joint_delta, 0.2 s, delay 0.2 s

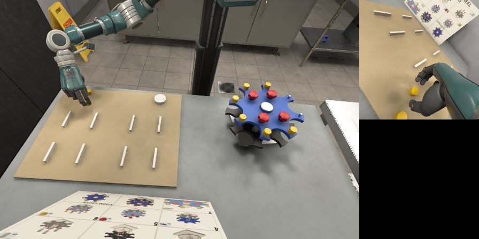R joints -28 41 58 73 79 -78 -68, 233 -635 46, 1 2 -100, 98 19 1, 44, tips 15 18 124, 23 76 126, 7 76 125, -10 40 66, -22 39 59. Torso joints 824. Base. Camera 808 -357 611, -58 13 -81, 17 98 4

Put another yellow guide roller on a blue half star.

R509502491489498506495495t500504500i500496500m500497500r500500500l501501500 B500500500
